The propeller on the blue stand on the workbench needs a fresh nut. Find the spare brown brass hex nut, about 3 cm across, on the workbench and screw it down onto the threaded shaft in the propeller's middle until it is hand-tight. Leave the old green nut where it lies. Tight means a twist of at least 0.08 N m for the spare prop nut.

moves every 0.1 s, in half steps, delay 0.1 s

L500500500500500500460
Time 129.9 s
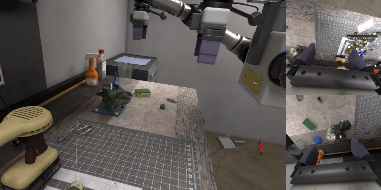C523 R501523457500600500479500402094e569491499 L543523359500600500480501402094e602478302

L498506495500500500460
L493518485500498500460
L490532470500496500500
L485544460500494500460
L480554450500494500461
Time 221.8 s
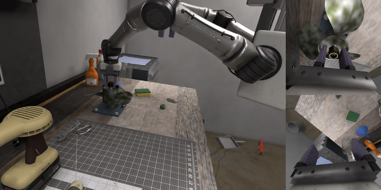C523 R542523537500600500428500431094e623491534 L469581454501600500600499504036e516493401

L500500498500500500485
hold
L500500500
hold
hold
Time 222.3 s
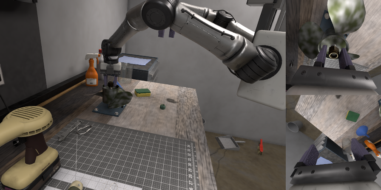C523 R542523537500600500428500431094e623491534 L469581454500600500600500506036e516493401

hold
hold
hold
L500500500500546500500
L500500500502590500500
L500500500502608500500
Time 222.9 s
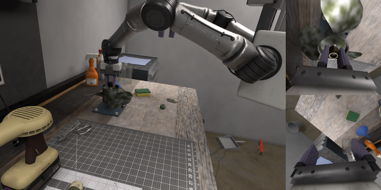C523 R542523537500600500428500431094e623491534 L469581454500600500599500484026e516494400

L500500500502610500500
L500500502502610500500
L500500500500608500500
L500500500502608500500
L502500500500610498500
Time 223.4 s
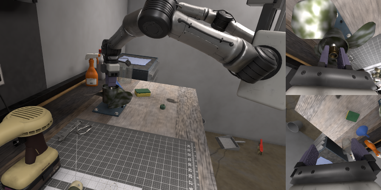C523 R542523538500600500428500431094e623491534 L469581454500600500539500408026e514499395

L502500500500610498500
L502500500500608498500
L502500500500608498500
L501500498500610498500e500500500
L501500498500610498500
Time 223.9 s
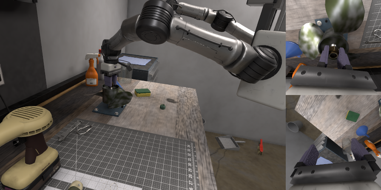C523 R542523538500600500428500431094e623491534 L469581454500600500443500418026e512504391

L501500498500608498500e500498502
L501500498500608498500
L501500498500608498500e500504498
L500500498500608498500e501494506
L500500498498610500500
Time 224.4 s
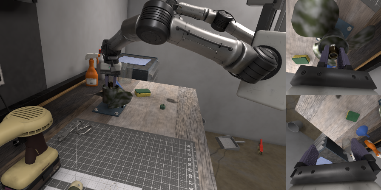C523 R542523538500600500428500431094e623491534 L469581454500600500400500504026e512504391

L499500496498610500500e500502498
L499500496500610500500e500498502
L499500496500608500500
L498500499498608500500e500498502
L498500499498610500500e501496504
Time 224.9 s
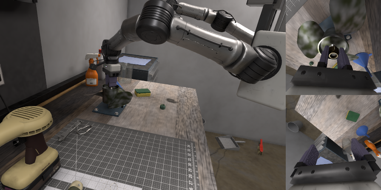C523 R542523538500600500428500431094e623491534 L469581454500600500450500586026e512504391

L498500499500610500500
L498500499500608500500e500498502
L498500499500602500510
L498500499500566500500
hold
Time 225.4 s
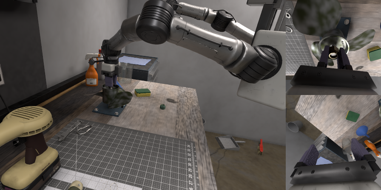C523 R542523537500600500428500431094e623491534 L469581454501600500541500591026e512504391

hold
L498500500500500500500
hold
L500500502500492500500
L500500500500454500500
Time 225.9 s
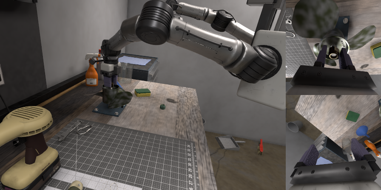C523 R542523538500600500428500431094e623491534 L469581454501600500545500589036e512505391

L500500500500414500500e505482513
L500500500500396500500
L500498500500392500500
L500500500498390500500
L500500500498390500500
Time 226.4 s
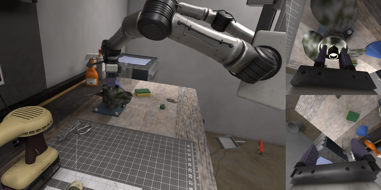C523 R542523537500600500428500431094e623491534 L469581454501600500466500594036e513501394

L500500500500392500500e507478519
L500500500500390500500
L500500500500390500500
L500500500500390500500
L502500500498392500500e504490509
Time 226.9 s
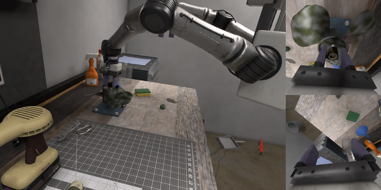C523 R542523537500600500428500431094e623491534 L469581454500600500402500521036e515496398

L500498500498392500500e500500500
L500500500500390500500e500502498
L500500500500390500500e500502498
L500500500500390500500
L500500500500390500500e500498502
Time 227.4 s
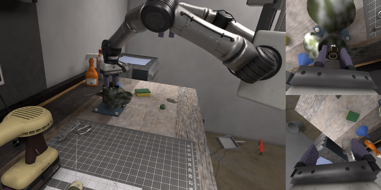C523 R542523537500600500428500431094e623491534 L469581454501600500430500429036e515495399

L500500500500390500500e500502498
L500500500500392500500e500500500
L500500500500392500500e500500498
L500500500500392500500e500500500
L500502500498390500500e500502500
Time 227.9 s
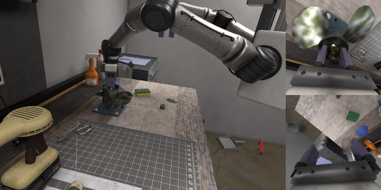C523 R542523537500600500428500431094e623491534 L469581454501600500523500403036e515494400

L500500500498390500500e500502498
L500498500500392500500
L500500500500392502500e500500498
L500500500500390502500
L500502498500398500500
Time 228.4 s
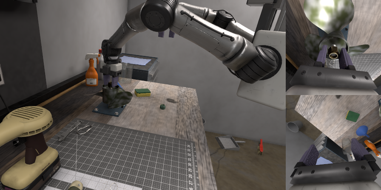C523 R542523537500600500428500431094e623491534 L469581454500600500594500467036e516494400

L500498500500434500500
hold
hold
L500502500500500500485
hold
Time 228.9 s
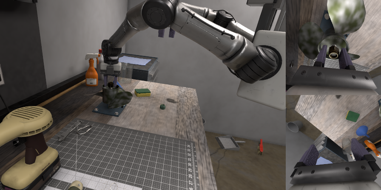C523 R542523537500600500428500431094e623491534 L469581454500600500600500506036e516492402

hold
hold
hold
hold
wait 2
L500500500500546500500
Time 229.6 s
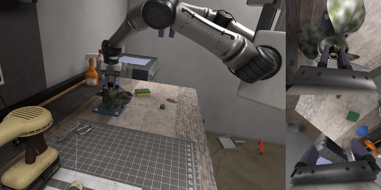C523 R542523537500600500428500431094e623491534 L469581454500600500600500506026e516493402

L500500500500590500500
L500500500500608500500
L500500500500608500500
L500500500500608500500
L500500500500610500500
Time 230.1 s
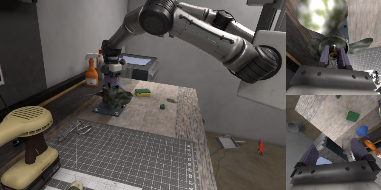C523 R542523537500600500428500431094e623491534 L469581454500600500579500439026e514497397

L500500500500610500500
L500500500500608500500
L500500500500608500500
L500500500500610500500
L500500500500610500500
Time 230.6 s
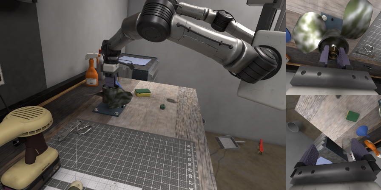C523 R542523538500600500428500431094e623491534 L469581454500600500480500402026e513502393

L500500498500610500500e499504496
L500500498500610500500e500496502
L500498498500608500500
L500500498500608500500e500498502
L500500498500610500500
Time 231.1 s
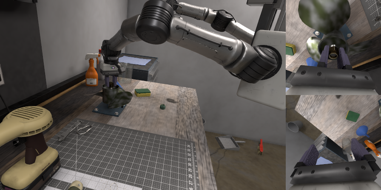C523 R542523538500600500428500431094e623491534 L469581454500600500411500455026e512504392

L500500498500610500500e500502498
L500500498500608500500e500496502
L500498498500608500500
L500500498500610500500e500500500
L500500498500610500500
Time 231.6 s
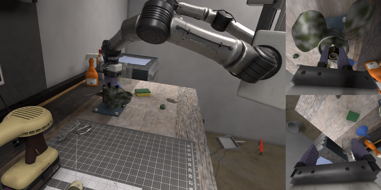C523 R542523538500600500428500431094e623491534 L469581454500600500420500560026e512504392

L500498498500608500500e500502498
L500500498500608500500e501494504
L498498499500610500500
L498498499500610500500
L498498499500602500510
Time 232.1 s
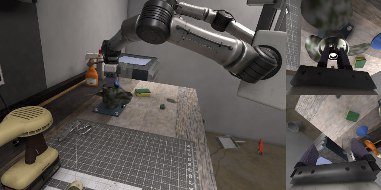C523 R542523537500600500428500431094e623491534 L469581454500600500508500600026e512504392

L498498499500564500500
L498498500500524500500
L500500500
L502502501500492500500
L502502500500454500500
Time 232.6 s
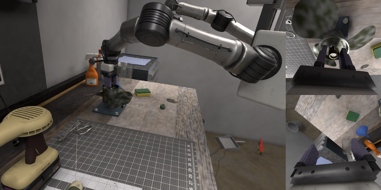C523 R542523537500600500428500431094e623491534 L469581454500600500545500589036e512506390

L500500500500414500500
L498498500500396500500
L500498500500392500500e506478515
L500500500500390500500
L500500500500390500500
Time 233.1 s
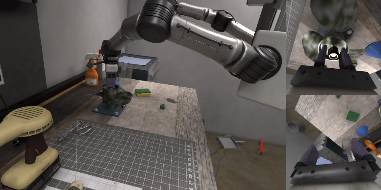C523 R542523538500600500428500431094e623491534 L469581454500600500466500594036e513503392

L500500500500390500500
L500500500498392500500
L500500500500392500500
L500500500500392500500e507478521
L502500500500390500500
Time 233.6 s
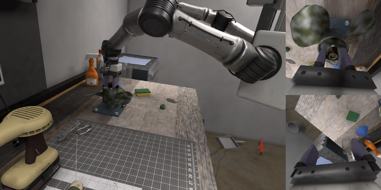C523 R542523538500600500428500431094e623491534 L469581454500600500405500531036e514498396

L500498502500390500500
L500500500500390500500e502494510
L500500500500392500500e500502498
L500500498500392500500
L500500500500392500500e500500500
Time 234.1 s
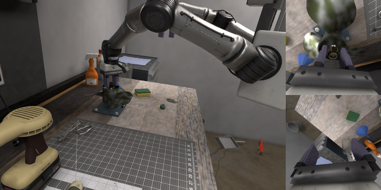C523 R542523537500600500428500431094e623491534 L469581454500600500430500429036e515495399

L500500502500390500500
L500500500500390500500e500500500
L500498500500390500500e499502496
L500500498500390500500e500502498
L500500500500390500500e500502498
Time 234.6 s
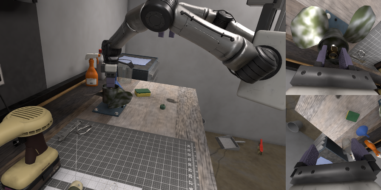C523 R542523537500600500428500431094e623491534 L469581454500600500523500403036e515494400

L500500500500392500500e500500500
L500500500500392500500e500500500
L500500500500390500500e500500500
L500500500500390500500e500498502
L500500500500398500500
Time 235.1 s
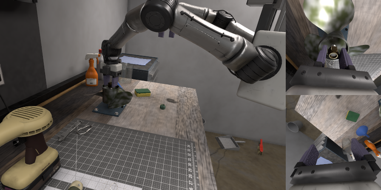C523 R542523537500600500428500431094e623491534 L469581454500600500595500467036e516495400

L500500500500436500500
L500500500500476500500
hold
L500500500500500500485
hold
hold
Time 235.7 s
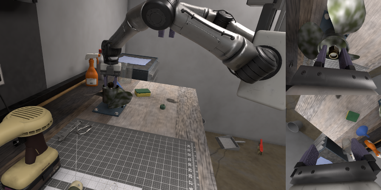C523 R542523537500600500428500431094e623491534 L469581454500600500600500506036e516493401

hold
hold
hold
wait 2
L500500500500546500500
L500500500500590500500
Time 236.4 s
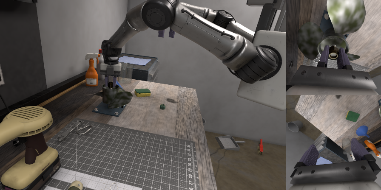C523 R542523537500600500428500431094e623491534 L469581454500600500600500506026e516493401

L500500500500608500500
L500500500500608500500
L500500500500608500500
L500500500500608500500
L500500500500610500500
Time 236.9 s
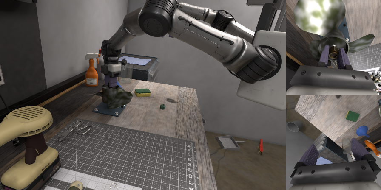C523 R542523538500600500428500431094e623491534 L469581454500600500565500424026e514499396

L500500500500610500500
L502500500500610500500
L502500500500610500500
L502500500500608498500
L501500498500608498500e500500500
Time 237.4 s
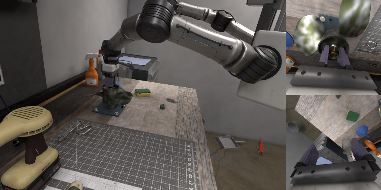C523 R542523538500600500428500431094e623491534 L469581454500600500480500402026e512504392

L501500498500610500500
L501500498500610498500e500502498
L501500498500608498500e501496504
L500500498500608500500
L500500498500610500500e500500500
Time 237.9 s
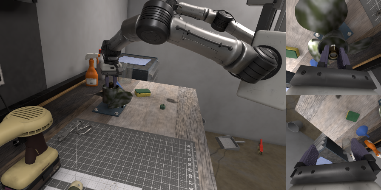C523 R542523538500600500428500431094e623491534 L469582454500600500403500474026e512504392

L500500498500610498500e500498502
L500500498500608500500
L500500498500608500500e500498502
L500500498500608500500
L498500499500610500500e500502500
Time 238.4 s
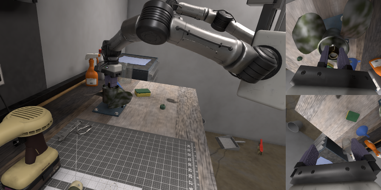C523 R542523538500600500428500431094e623491534 L469582454500600500426500568026e512504392

L498500499500610500500e501496504
L498500499500608500500
L498500499500608500500
L498500499500602500510
L498500499500564500500
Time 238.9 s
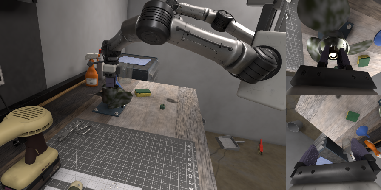C523 R542523537500600500428500431094e623491534 L469582454500600500518500598026e512505391

L498500500500524500500
hold
L500500500500492500500
L500500500500456500500e506476515
L500500500500416500500
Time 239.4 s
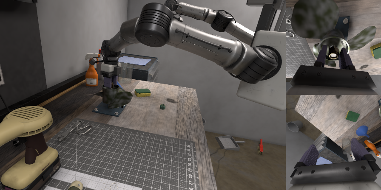C523 R542523537500600500428500431094e623491534 L469582454500600500543500590036e512506390

L500498502498394500500
L502500500498390500500e506478517
L500500500500390500500
L500500500500392500500
L500500500500392500500
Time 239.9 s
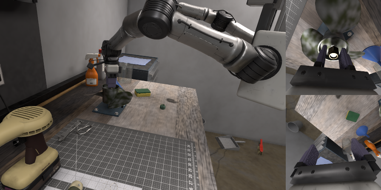C523 R542523537500600500428500431094e623491534 L469582454500600500456500590036e514500395

L500500500500390500500
L500500500500390500500
L500500500500390500500
L500500500500392500500e505488513
L500500500500392500500e501498504
